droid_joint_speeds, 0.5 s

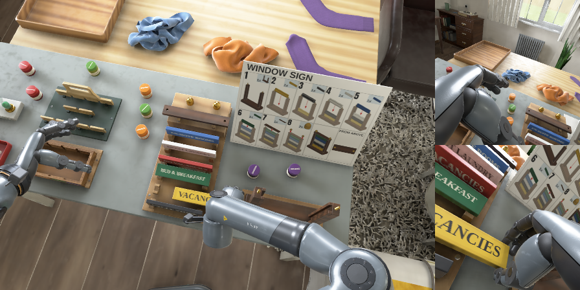R joints 89 79 -110 122 -135 64 -76, 480 -257 856, -2 -5 -100, 90 -43 1, 34, tips 16 20 123, 26 74 125, 6 67 124, -13 42 58. L joints 47 57 -14 113 -119 75 -95, 576 80 1185, 24 -70 -67, -94 -35 3, 96, tips 17 13 122, 29 -106 123, 6 -107 125, -18 -107 121. Torso joints 646. Base. Camera 293 -209 1858, 36 -3 -93, -8 -100 0

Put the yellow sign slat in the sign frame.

[0.00, 0.00, 0.00, 0.00, 0.00, 0.00, 0.00, 0.49, 0.000, -0.013, 0.001, 0.000, 0.011, 0.000, 0.000, 0.022, 0.000, 0.000, -0.002, 0.010, 0.00, 0.00, 0.00, 0.00, 0.00, 0.00, 0.00, 0.00, 0.000, 0.000, 0.000, 0.000, 0.000, 0.000, 0.000, 0.000, 0.000, 0.000, 0.000, 0.000, 0.000, 0.000, 0.000, 0.000]
